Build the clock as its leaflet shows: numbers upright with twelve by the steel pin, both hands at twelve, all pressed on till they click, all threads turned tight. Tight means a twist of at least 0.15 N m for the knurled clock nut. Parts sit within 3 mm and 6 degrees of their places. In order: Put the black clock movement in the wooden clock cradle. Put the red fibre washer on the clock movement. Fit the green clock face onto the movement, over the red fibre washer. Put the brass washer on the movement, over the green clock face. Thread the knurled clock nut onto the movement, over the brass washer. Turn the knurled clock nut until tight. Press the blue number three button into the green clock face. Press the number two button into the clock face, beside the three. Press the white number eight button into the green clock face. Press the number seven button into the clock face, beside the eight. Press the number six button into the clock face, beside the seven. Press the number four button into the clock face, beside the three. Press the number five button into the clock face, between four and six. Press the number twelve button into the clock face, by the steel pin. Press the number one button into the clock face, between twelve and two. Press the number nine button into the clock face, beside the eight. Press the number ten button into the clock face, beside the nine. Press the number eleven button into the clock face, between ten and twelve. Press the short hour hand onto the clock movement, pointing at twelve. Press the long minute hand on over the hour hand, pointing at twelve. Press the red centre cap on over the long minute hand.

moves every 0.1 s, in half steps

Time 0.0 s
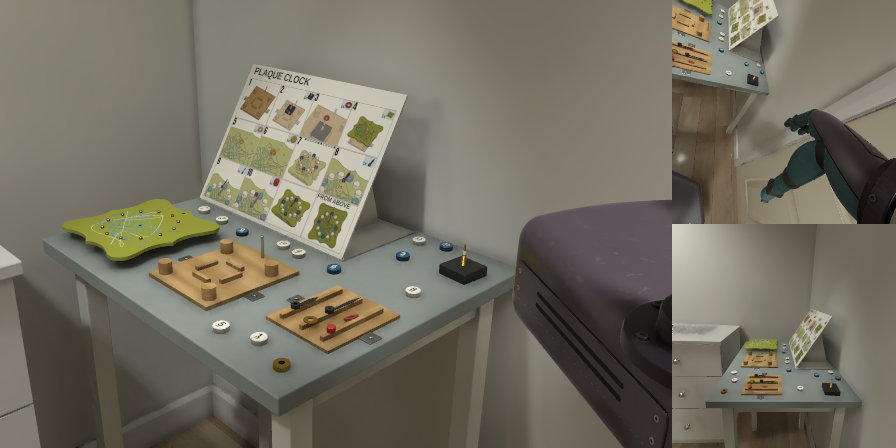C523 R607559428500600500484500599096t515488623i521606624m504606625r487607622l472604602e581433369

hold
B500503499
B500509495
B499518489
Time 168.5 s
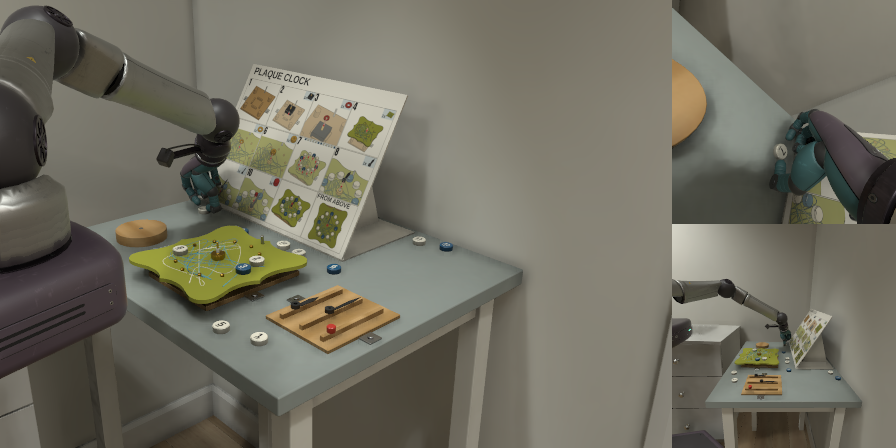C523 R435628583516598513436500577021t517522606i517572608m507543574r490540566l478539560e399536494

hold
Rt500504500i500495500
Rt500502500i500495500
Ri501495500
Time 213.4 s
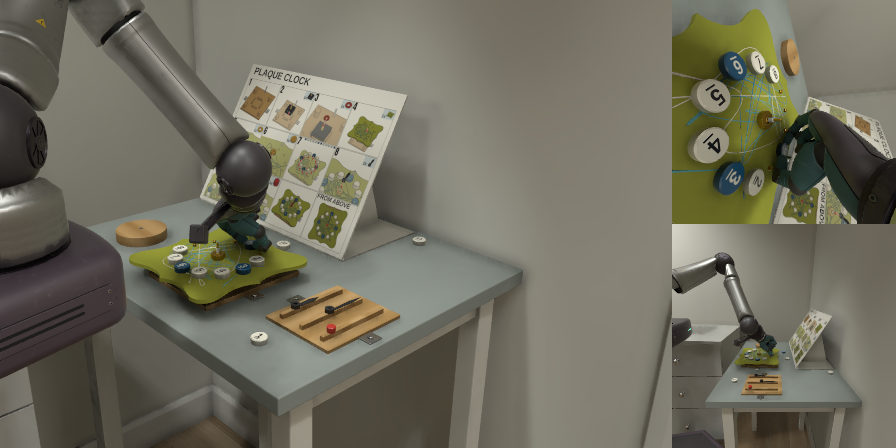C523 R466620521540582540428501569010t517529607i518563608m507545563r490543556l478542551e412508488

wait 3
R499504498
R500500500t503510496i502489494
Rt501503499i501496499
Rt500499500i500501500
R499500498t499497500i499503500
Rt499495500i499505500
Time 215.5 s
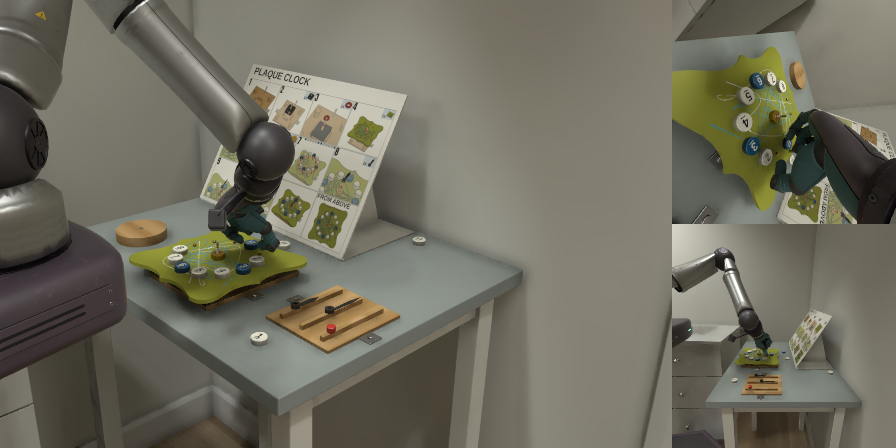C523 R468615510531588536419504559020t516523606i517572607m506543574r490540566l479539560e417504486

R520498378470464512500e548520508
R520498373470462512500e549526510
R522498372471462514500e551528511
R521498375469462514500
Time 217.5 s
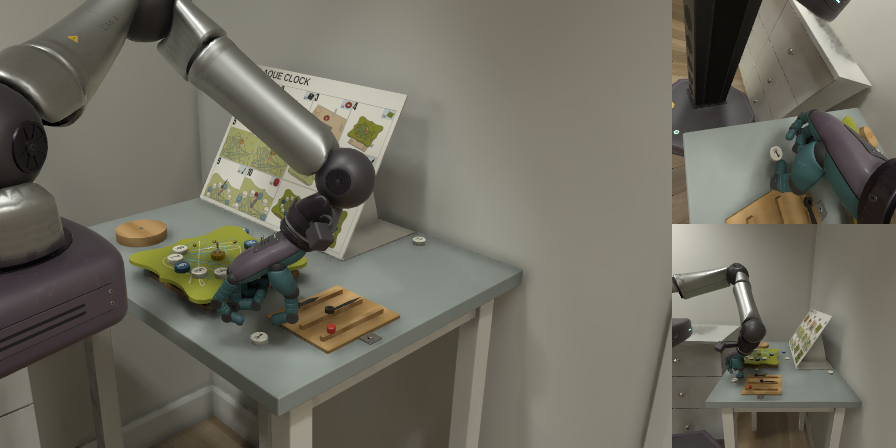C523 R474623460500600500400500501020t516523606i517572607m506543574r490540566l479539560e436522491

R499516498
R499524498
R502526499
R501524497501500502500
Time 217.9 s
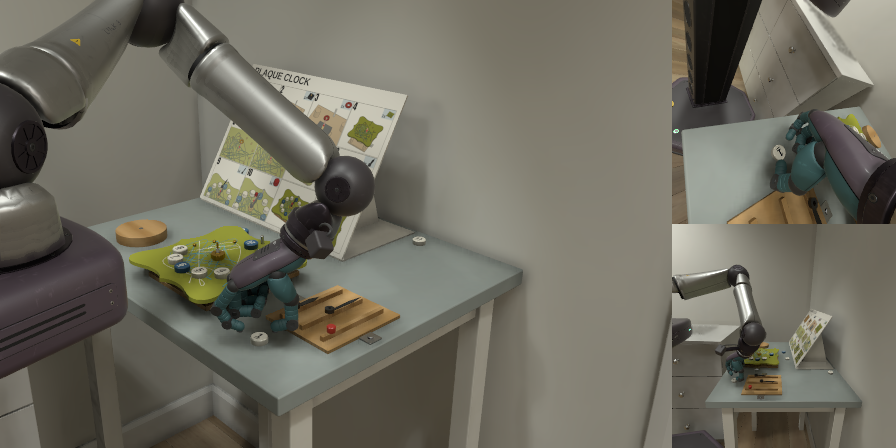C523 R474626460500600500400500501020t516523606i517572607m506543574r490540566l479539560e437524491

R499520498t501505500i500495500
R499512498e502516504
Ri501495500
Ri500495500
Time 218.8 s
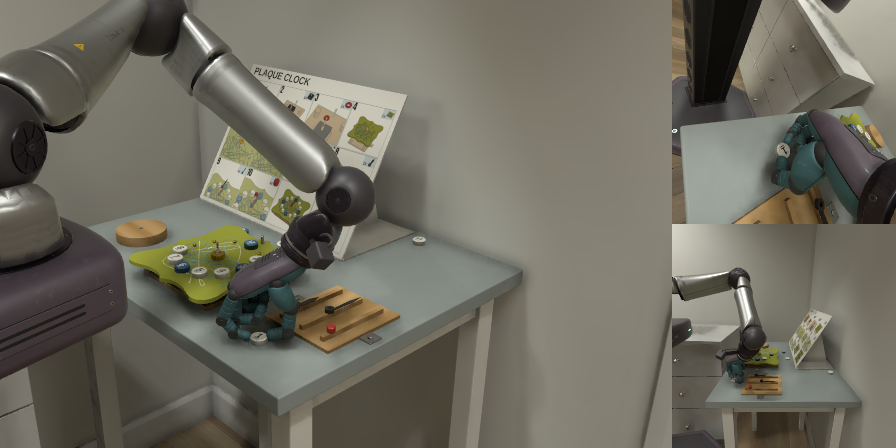C523 R474629460500600500400500501011t517528606i518563608m506543573r490540566l479539560e437526492

R501496497t501508497i502492495m501500497r500500497
R501486497t501512495i502488493l501500497
R500472500500502500500i502488494m500500497r500500497
R499456503500504500500t501514494i502486494m500500497r500500497l501501497
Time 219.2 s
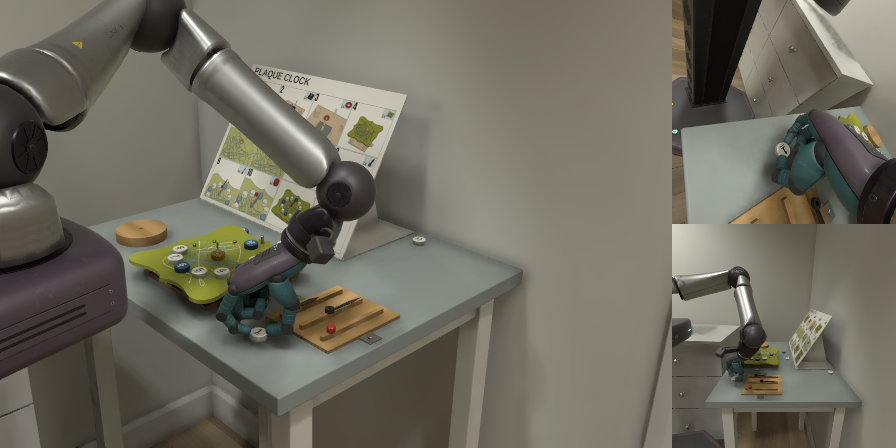C523 R474626460500600500400500501009t517529606i518563607m506543570r490540562l479539556e437525492

R497442520500508500500m500500497
R494434544500510500500m500500497r500500497l500501498
R493440575500512500500m500500497l500500498
R489456602500514500500m500500497r500501497l500500498
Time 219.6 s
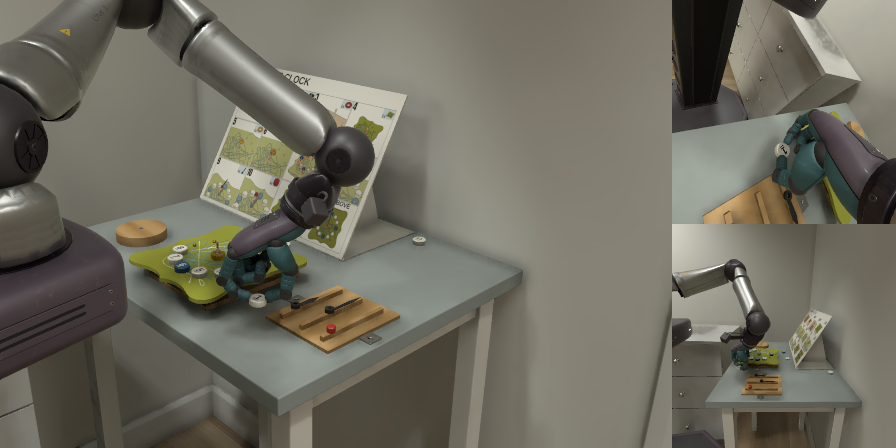C523 R473616469500600500400500507009t517529607i518562608m506543566r490540559l479540553e432517490

R489474618500514500500
R486486626501514502500m500501498r500501498l500501498e466498505
R486494626501512502500
R486498621503512501500
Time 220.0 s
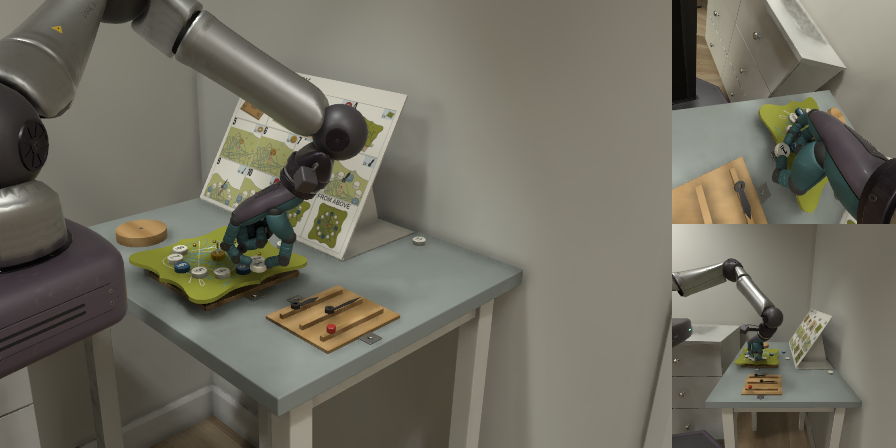C523 R471614490499600500401499515009t517530607i518562608m506544563r490541557l478541551e426516491

R487500614502512499500m500501499r500502499l500501500
R489500602502510499500
R490498585502508499500
R493498570503508501500
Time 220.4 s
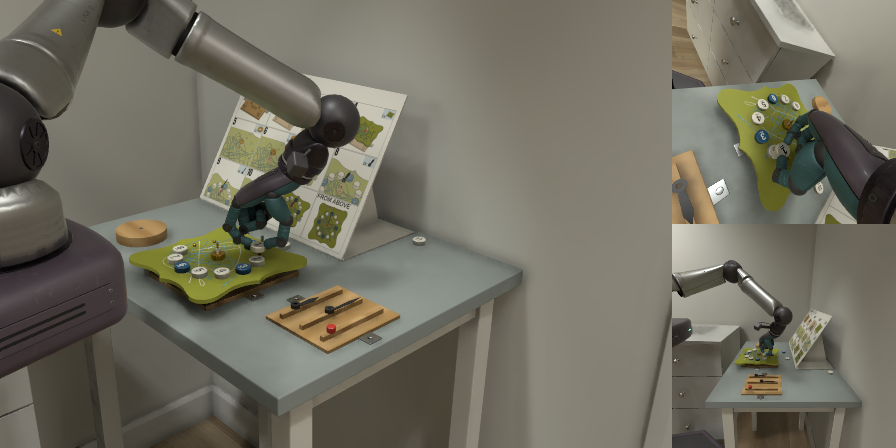C523 R469614507500600500402500520009t517530607i518562608m506545563r490543556l478542551e424517491

R495498553
R497498536
R498498522
R499498510502502499500
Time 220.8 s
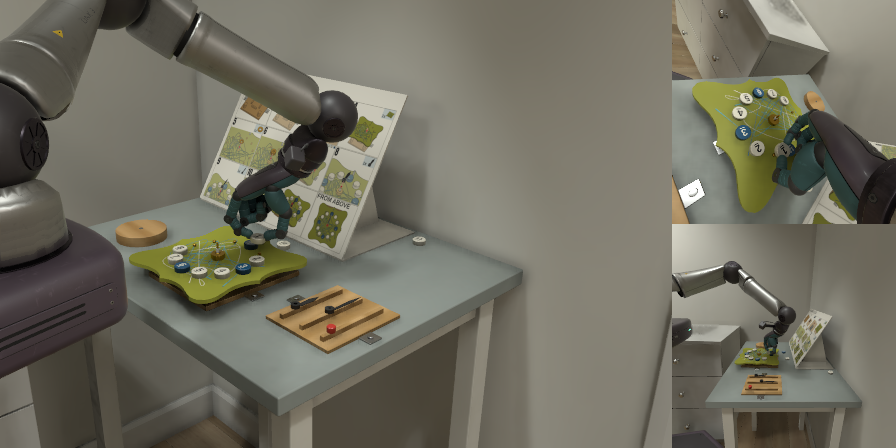C523 R469614513499600501403499522009t517530607i518562608m506545563r490543556l478542551e424518492

R501500502
hold
hold
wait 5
R501504497499502498500
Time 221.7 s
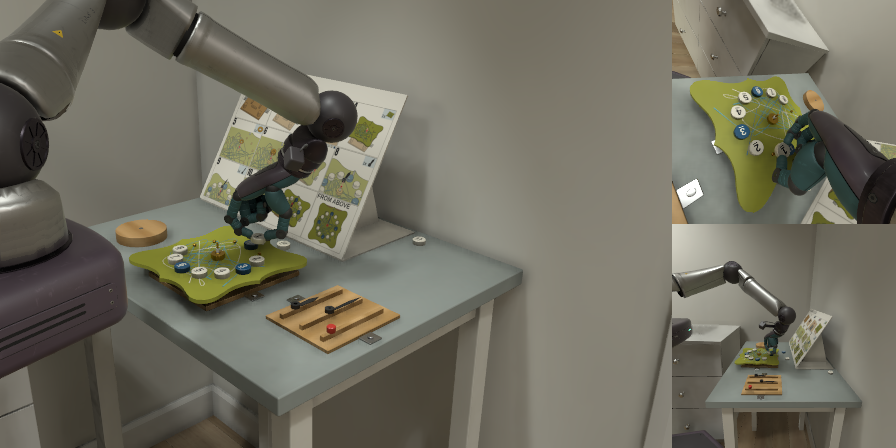C523 R469614513500600501403500523009t517530607i518562608m506545563r490543556l478542551e424518492

R501510497497502495500
R501516497495504491500
R501520497494506489500t503514492
R501520497495506491500
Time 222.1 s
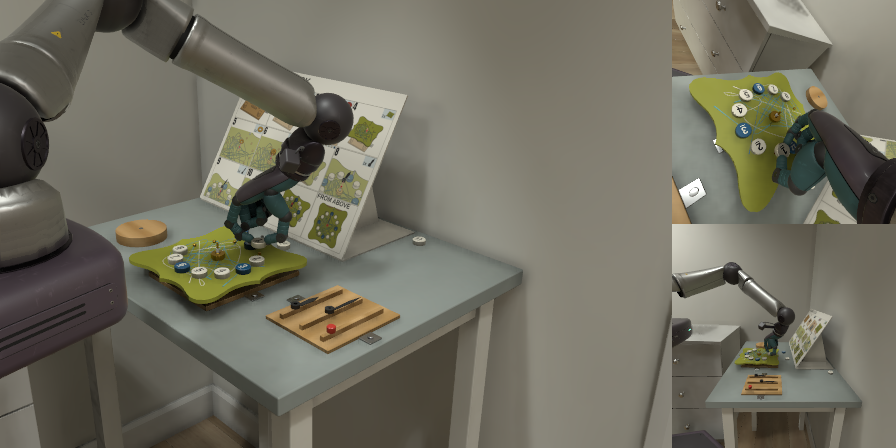C523 R469616513504600499403504525009t517530607i518562608m506545563r490543556l478542551e422519492

R499518498
R499516498
R499516498
R501516497
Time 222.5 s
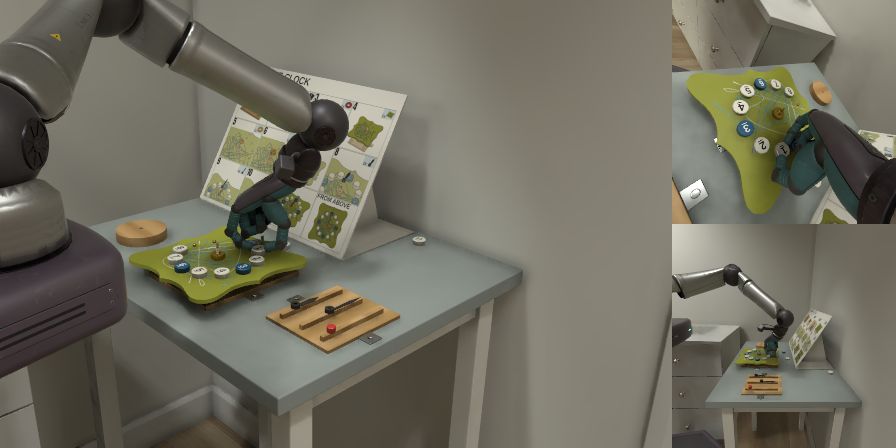C523 R469619513506600497404506527009t518530607i518563608m506545563r490543556l478542551e422521493

R501516497
hold
hold
hold
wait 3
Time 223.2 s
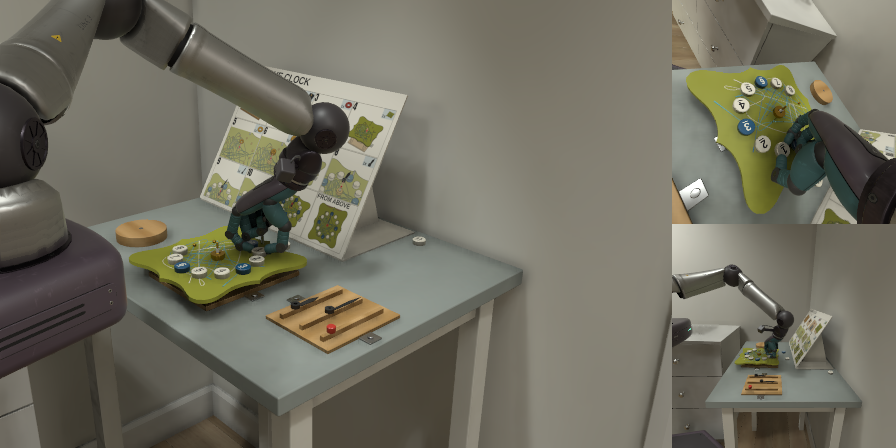C523 R469620513506600497404506527010t518530606i518563607m506545563r490543556l478542551e422521493

R498504496
R499500498t501510495i502490496
R499498498t500504499i501496499
Rt500499500i500501500
Rt500496501i500503500
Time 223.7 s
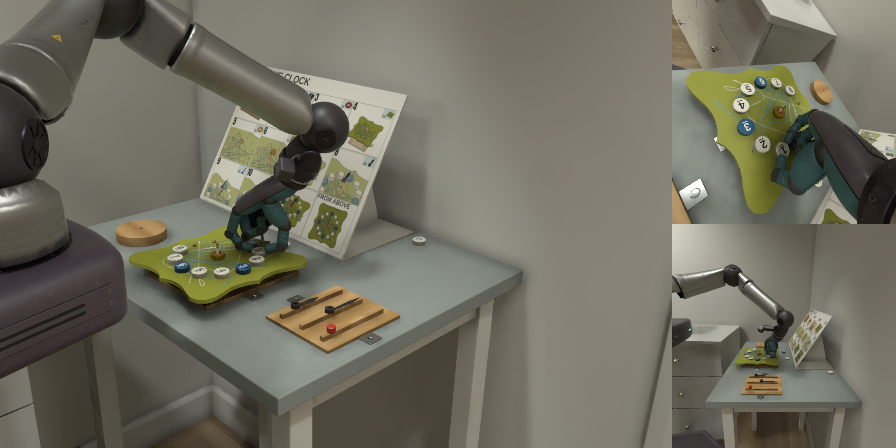C523 R469620513506600497404506527010t518529607i518563608m506545563r490543556l478542551e422521493

Rt499494501i499505500
Rt499493500i499507500m500499505r500498504l501498502
Rt499497499i499505500m500498507r500499504l500499503
Rm500498508r500498507l501498505
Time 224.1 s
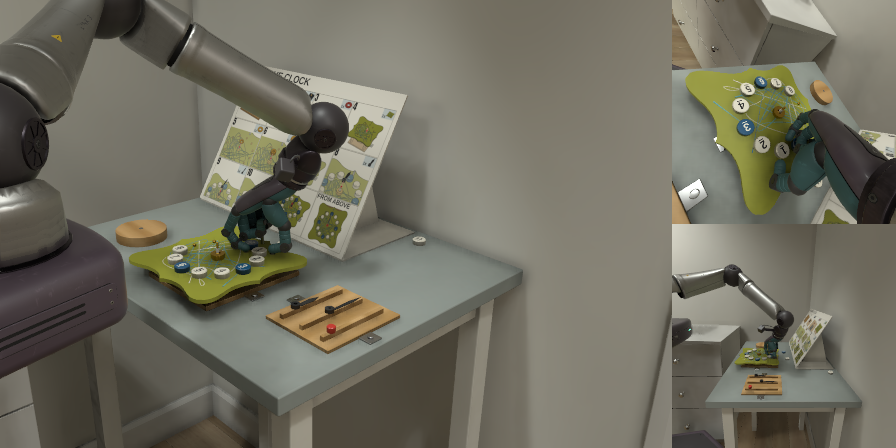C523 R469620514506600497404506526020t517522606i517571608m506543568r490542560l478540554e422521493

Rm500500506l500499504
R501488497500502500500m500501504r500500503l500500502
R500478500t499499500i500501500r500500502l500500502e493496499
R495468516500508500500m500500501r500500502
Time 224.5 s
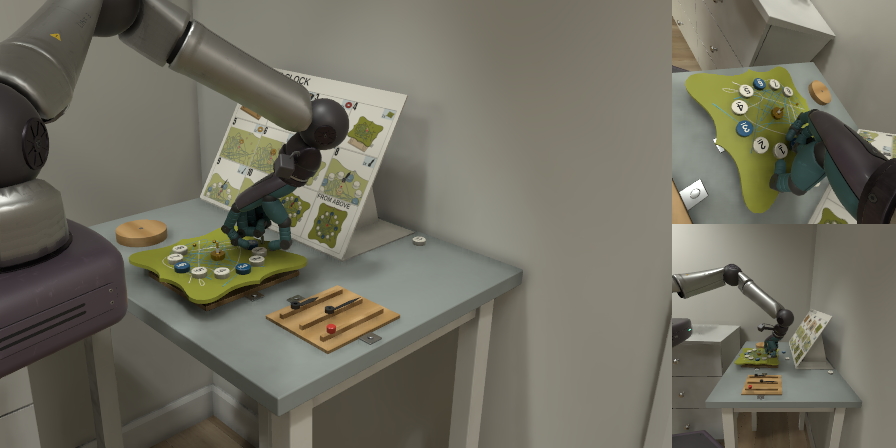C523 R469618514506600497404506527021t517522606i517571608m506544573r490541564l478540557e421520493

R489466538501514502500m500500501
R480470568502524504500r500500501l501500501
R474478590504530503500
R467486607504534503500l500500501
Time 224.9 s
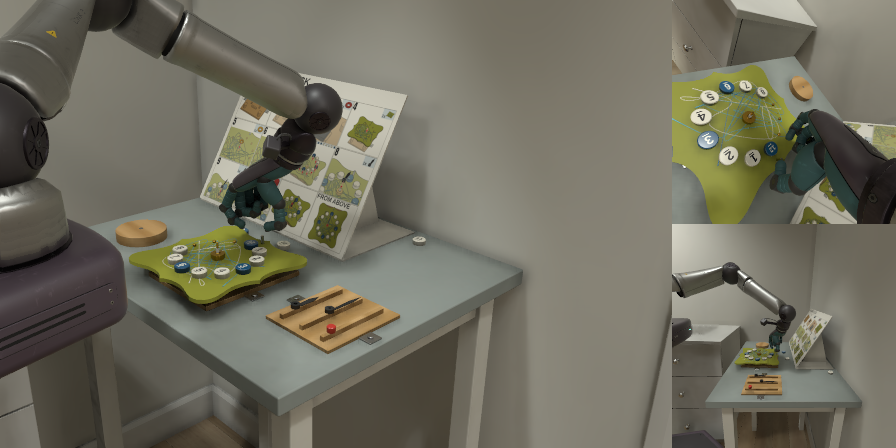C523 R466614525504600497409505540021t516522606i517572608m506544574r490541566l479539559e419519492

R465494615504536503500
R465500615505536504500
R467508611505536504500
R470516596505534504500
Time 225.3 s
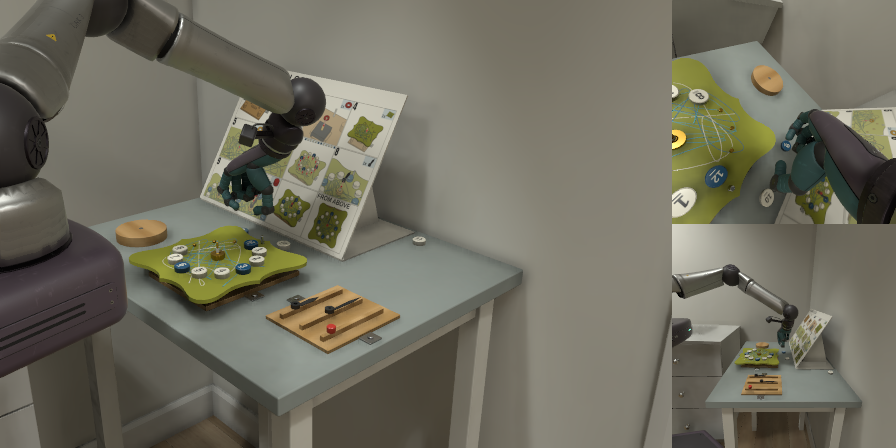C523 R460614544502600498419503558021t516522606i517572608m506544574r490541566l478539559e418520493

R476526577504530503500
R481534553504524503500
R488538536504520503500
R494536519503514501500
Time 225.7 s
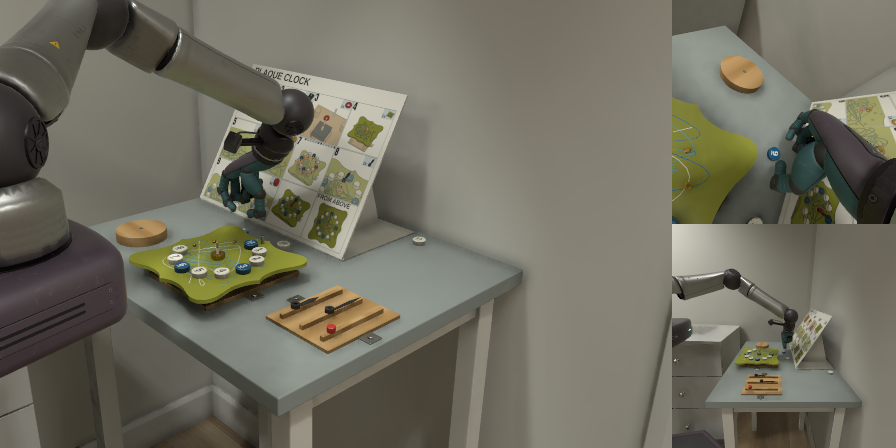C523 R457619553500600499427501568021t516522606i517572608m506544574r490541566l478539559e417525494

R498526508503510501500
hold
R499506498
hold
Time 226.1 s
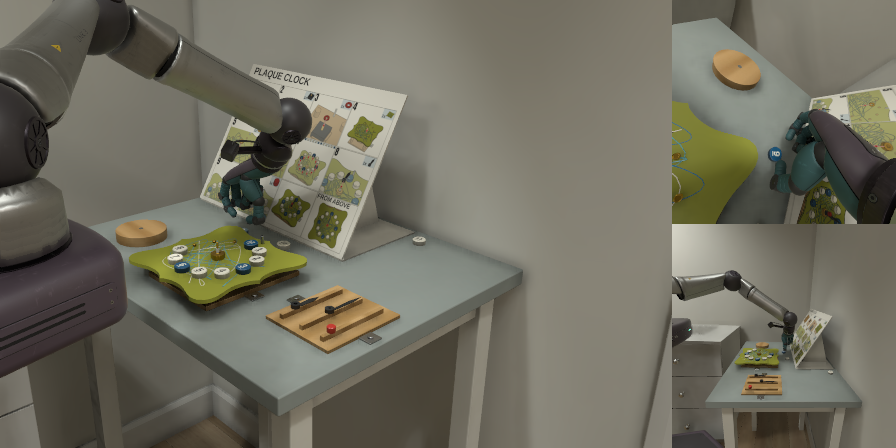C523 R457623555499600500430500571021t516522606i517572608m506544574r490541566l478539559e417527495

R501500497
hold
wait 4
R501506497
R501514497
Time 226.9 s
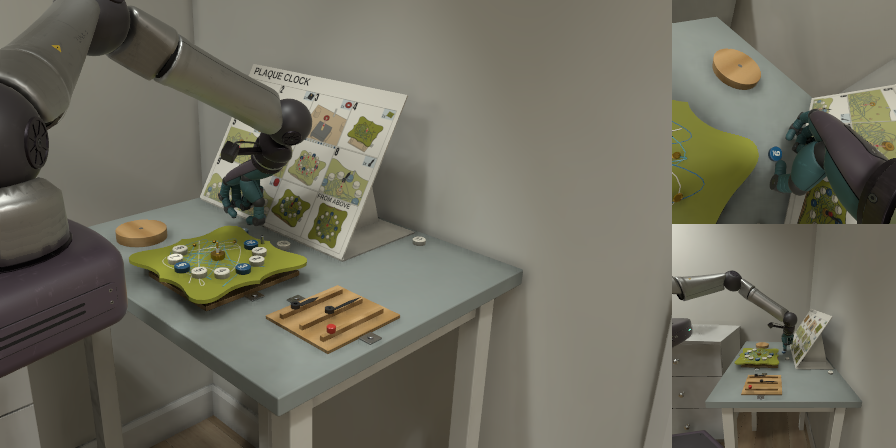C523 R457623555499600500430500571021t516522606i517572608m506544574r490541566l478539559e417527495

R501524497
R501526497
R500524496
R500518496t501505500i501495500
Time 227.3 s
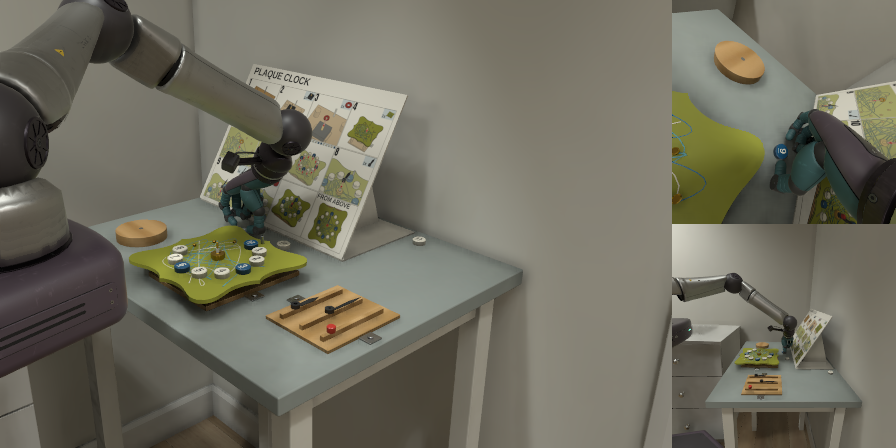C523 R457628555499600500430500571021t516522606i517572608m506544574r490541566l478539559e418529495

R501510497
R501504497502502499500i501495500
Ri500495500
Rt500501500i500495500
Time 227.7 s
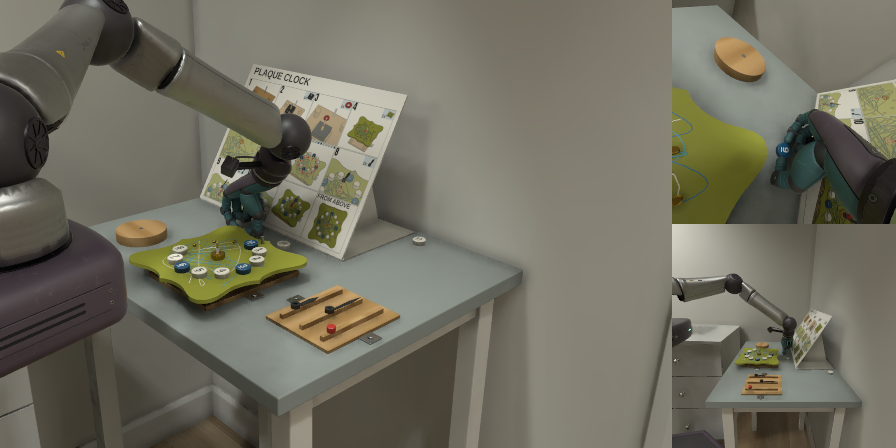C523 R457629555500600500430500572013t517527606i518565608m506544574r490541566l478539559e418530495

Rt500502500i500495500
Rt500499500i500499500
Rt500503499i501497498m500500499r500500499l501500499
Rt500507497i501494496m500500497r500500497l501500497
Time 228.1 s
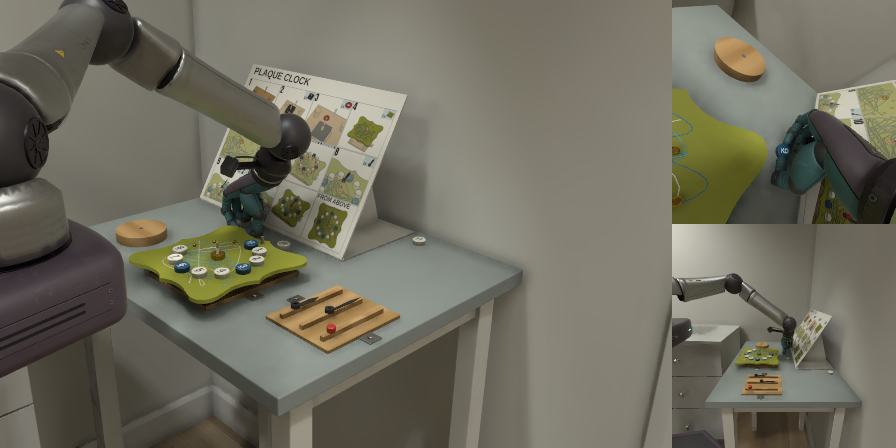C523 R457629555500600500430500572011t517528606i518563608m507544573r490541565l479539559e418530495

R501492497t501511496i502490495
R501484497t501512495i502488494m500500497r500500497l500500497
R500466496500504500500t501512495i502486493m500500497r500500497e485486497
R497448490500510500500t501513494i503485493m500500497l500501498e476468493
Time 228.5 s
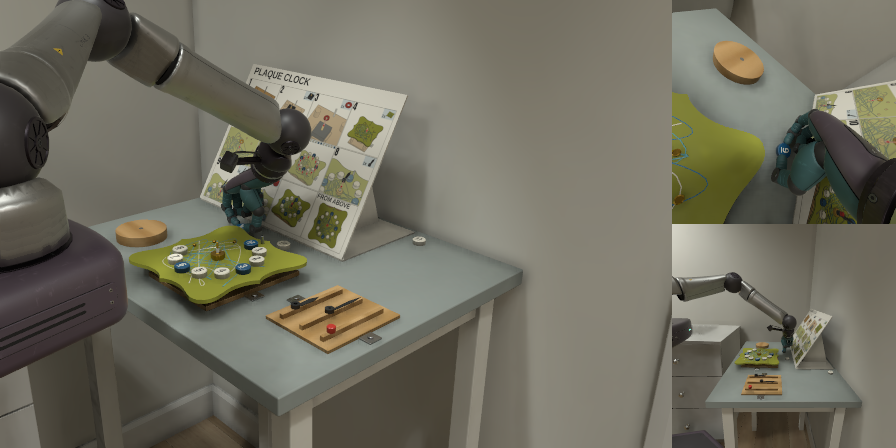C523 R457626554500600500431500572009t518530606i518563608m507544569r491540561l479540555e417529495

R486436471500520500500t501513494m500500497r500500497l501501498
R474430444500528500500m500500497l501501498
R464442413500534500500m500500497r500501497l500501498
R454460391500536500500
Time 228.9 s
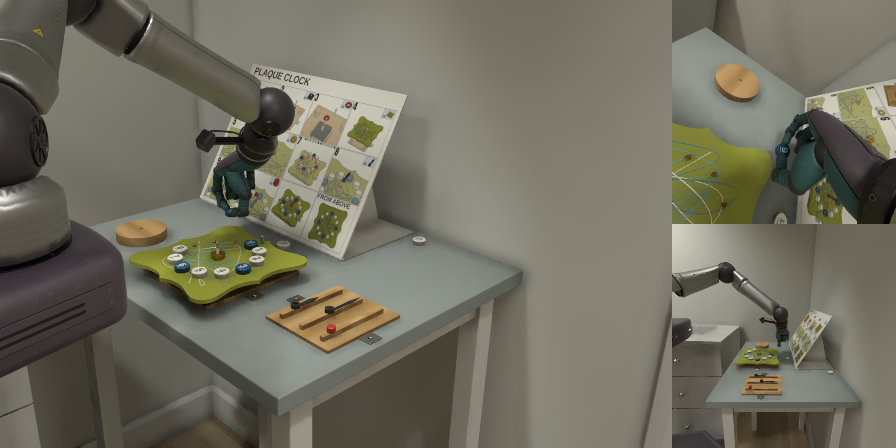C523 R454616547500600501441499581009t518530606i520562609m507544566r491541558l479541553e408517491

R450480384498534501500m500500497r499501498l500501498e427430458
R453492389498528501500e438446461
R459496404498524501500e450460466
R468498420500520500500m500501499r500501499
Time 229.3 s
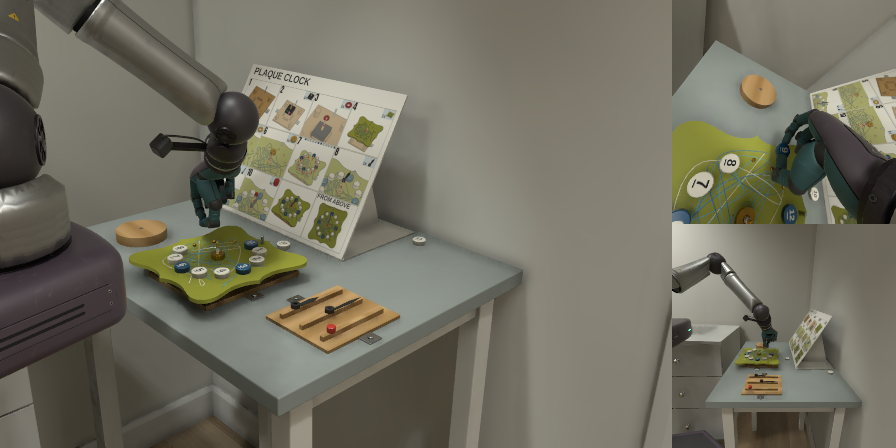C523 R445614528500600501458499591008t518530607i520563609m507544563r490542557l479542551e398506484

R475498438500514500500
R482500455500510500500
R489500472
hold
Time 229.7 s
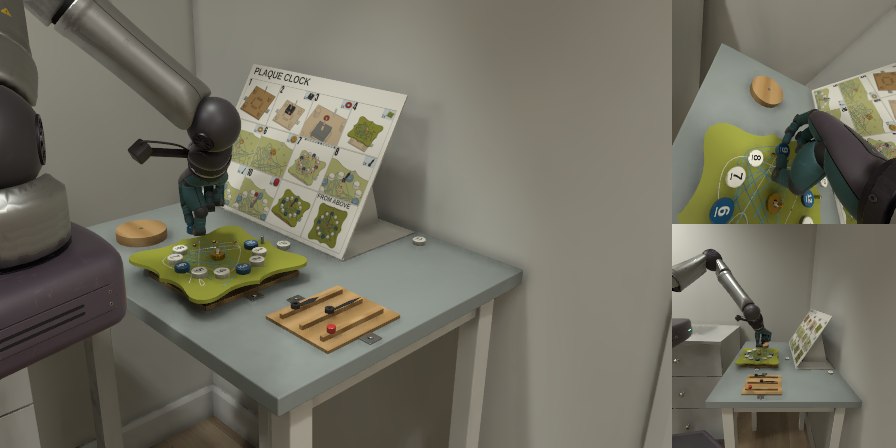C523 R442614521500600501463499593009t518530607i520563609m507545562r490542556l479542551e394503481

R498498492
hold
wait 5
R502504499498502496500
R502510499497504495500
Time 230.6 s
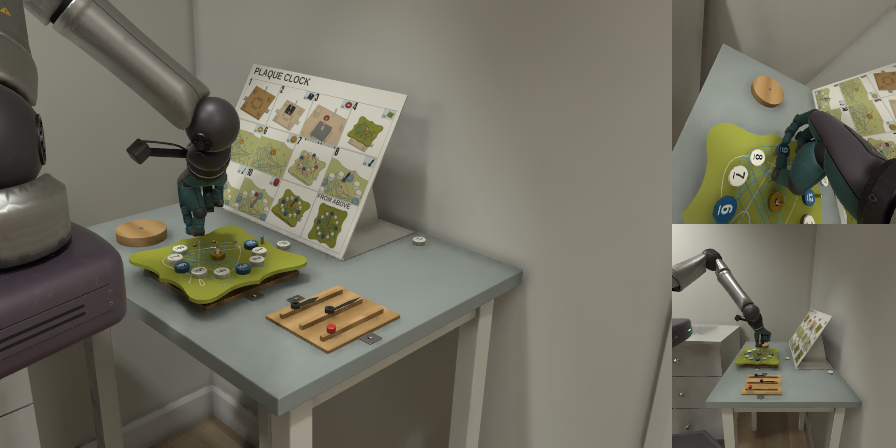C523 R442614520500600501463499593009t518530607i520563609m507545562r490542556l479542551e394502481

R500518500495506491500
R499520498495506491500
R501520497495504491500
R501518497
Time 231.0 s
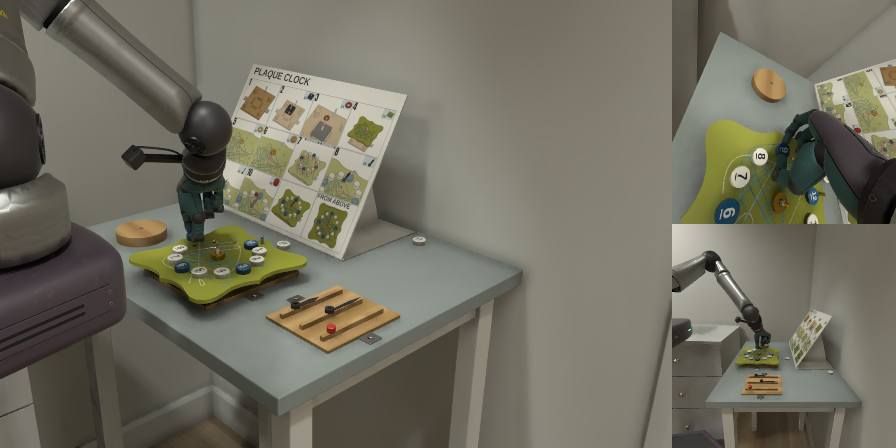C523 R442617520505600497466504594009t518530607i520563609m507545562r490542556l479542551e391504481

R501518497t502512494i501485491r500501500
R501516497
R501516497
R501514497
